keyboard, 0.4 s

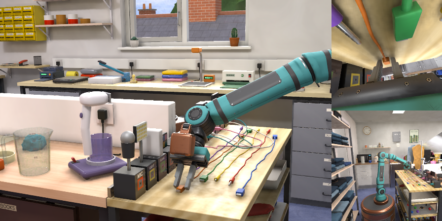R 37 454 1173, -30 71 -64, 91 0 -42, 25. Base. Camera 471, 0 19 98, 100 3 0

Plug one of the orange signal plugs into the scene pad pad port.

> r11 e2 x25
